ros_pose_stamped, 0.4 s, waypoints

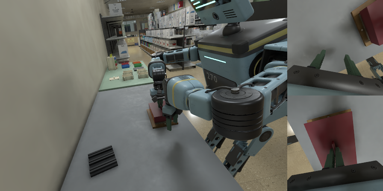R 387 -140 91, 0 0 -100, 100 0 0, 5. L 385 90 109, 1 -1 -100, -71 -71 0, 58. Base. Camera 567 631 546, -9 -90 -43, -98 15 -10
right_pose: {position: {x: 0.3874, y: -0.1398, z: 0.0908}, orientation: {x: 0.706, y: 0.708, z: -0.001, w: 0.000}}
right_gripper: {position: 0.0047}
left_pose: {position: {x: 0.3847, y: 0.0905, z: 0.1090}, orientation: {x: 0.924, y: -0.382, z: 0.004, w: 0.003}}
left_gripper: {position: 0.0583}
base: {forward: 0.0000, left: 0.0000, turn_left: 0.000}

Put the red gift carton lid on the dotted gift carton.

right_pose: {position: {x: 0.3874, y: -0.1398, z: 0.0878}, orientation: {x: 0.706, y: 0.708, z: -0.001, w: 0.000}}
right_gripper: {position: 0.0237}
left_pose: {position: {x: 0.3846, y: 0.0905, z: 0.1088}, orientation: {x: 0.924, y: -0.381, z: 0.005, w: 0.002}}
